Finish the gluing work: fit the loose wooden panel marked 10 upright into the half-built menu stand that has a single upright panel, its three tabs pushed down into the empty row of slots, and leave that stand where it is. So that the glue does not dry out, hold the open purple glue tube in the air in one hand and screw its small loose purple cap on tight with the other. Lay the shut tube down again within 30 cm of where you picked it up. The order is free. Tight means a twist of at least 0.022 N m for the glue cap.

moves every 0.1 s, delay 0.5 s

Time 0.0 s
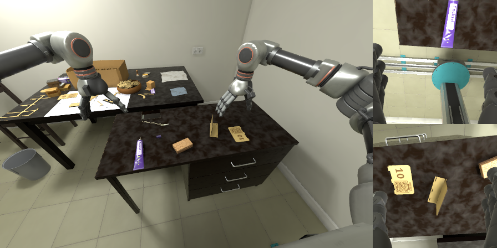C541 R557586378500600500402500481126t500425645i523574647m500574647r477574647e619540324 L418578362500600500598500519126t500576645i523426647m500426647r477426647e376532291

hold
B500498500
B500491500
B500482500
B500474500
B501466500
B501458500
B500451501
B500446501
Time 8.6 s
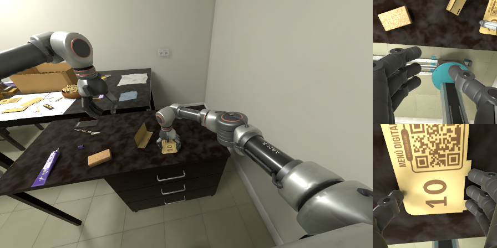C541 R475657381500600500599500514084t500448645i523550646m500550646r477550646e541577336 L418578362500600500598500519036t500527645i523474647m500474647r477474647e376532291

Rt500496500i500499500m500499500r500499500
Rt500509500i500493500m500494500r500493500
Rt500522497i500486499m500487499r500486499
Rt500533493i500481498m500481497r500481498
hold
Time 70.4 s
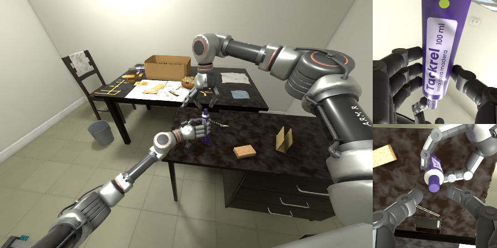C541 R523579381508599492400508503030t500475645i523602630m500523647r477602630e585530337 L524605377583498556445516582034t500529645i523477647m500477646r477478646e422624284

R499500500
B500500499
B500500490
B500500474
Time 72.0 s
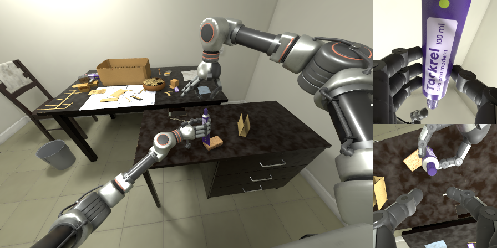C541 R523571382499600500400499504031t500475645i523603629m500523647r477602629e590526334 L524605377583498556445516582034t500529645i523477647m500477646r477478646e422624284

hold
hold
hold
L493503501494500503500
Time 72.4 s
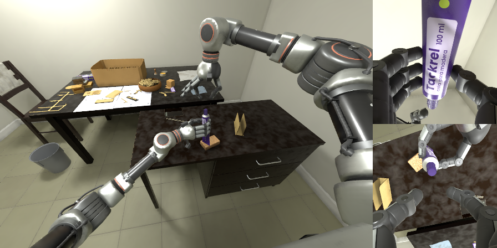C541 R523571382500600500400500504031t500475645i523603629m500523647r477602629e590526334 L524605377583498556445516582034t500529645i523477647m500477646r477478646e422624284

L486508503486499505500
L478511506481498507500
L473513507478498509500
L469514508475496510500e467433526
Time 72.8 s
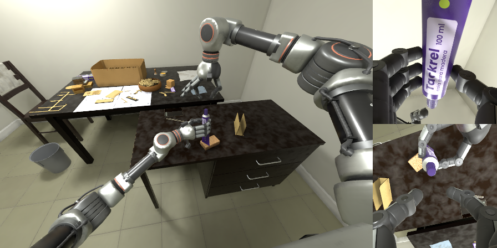C541 R523571382500600500400500504031t500475645i523603629m500523647r477602629e590526334 L524605377583498556445516582034t500528645i523477647m500477646r477477647e422624284

L468515508473494511500e481450516
L468516509473493512500e490461512
L469516509474492512500
L470516508474490512500
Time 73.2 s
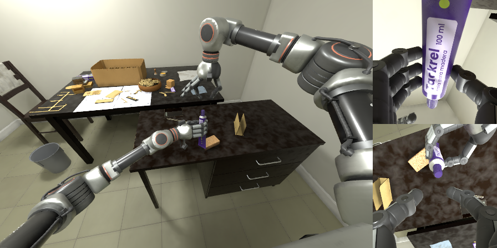C541 R523571382500600500400500504031t500475645i523603629m500523647r477602629e590526334 L519608378582513556442526577034t500528645i523476647m500477646r477477647e407608294

L470515508475489513500
L471515508477488514500
L471516509478486514500
L471517509478485515500
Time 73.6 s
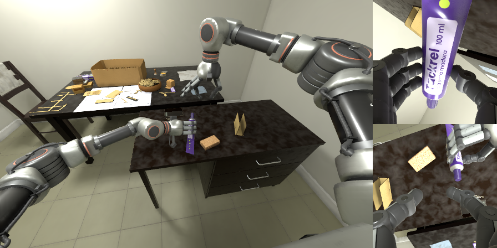C541 R523571382500600500400500504031t500475645i523603629m500523647r477602629e590526334 L505616381573545552431543559034t500528645i523477647m500477646r477477647e396585302

L472517509479485515500
L472519509481484516500
L473523509483484516500
L481531506489489512500
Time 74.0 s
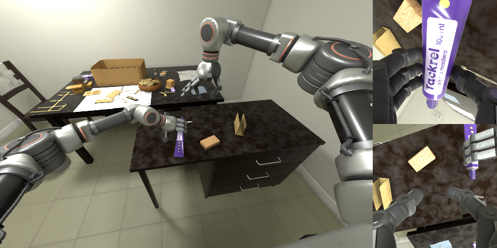C541 R523570382500600500400500504031t500475645i523603629m500523647r477602629e590526334 L492624384554574540416545529034t500528645i523477647m500477646r477477647e398573306

L492541502495495506500
L498540500
L500531500
L501522500
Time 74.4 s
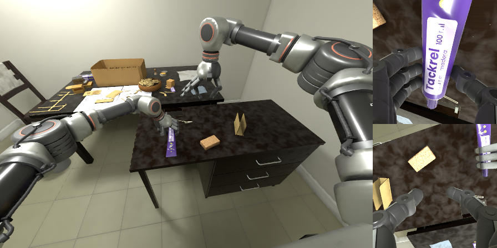C541 R523570382500600500400500504031t500475645i523603629m500523647r477602629e590526334 L478632388528593522405529495034t500528645i523477647m500477646r477477647e409567312

L501515500
L500509500
hold
hold
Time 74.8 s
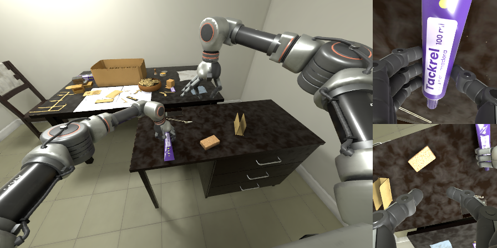C541 R523570382500600500400500504031t500475645i523603629m500523647r477602629e590526334 L472648389515598514403518482034t500528645i523476647m500477646r477477647e418573313

L500501500t500494498i500504499m500503499r500503499
Lt500499500i500501500m500501500r500501500
Lt500501500i500499500m500499500r500499500
Lt500502500i500499500m500498500r500498500
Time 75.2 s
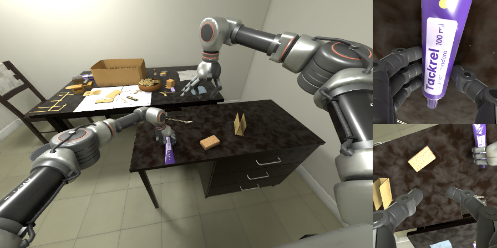C541 R523570382500600500400500504031t500475645i523603629m500523647r477602629e590526334 L473655389515598514403518483034t500528645i523476647m500477646r477477647e421577313

Lt500502500i500498500m500498500r500497500
Lt500503500i500498500m500497500r500497500
Lt500508501i500492500m500493500r500491500
Lt500509501i500493500
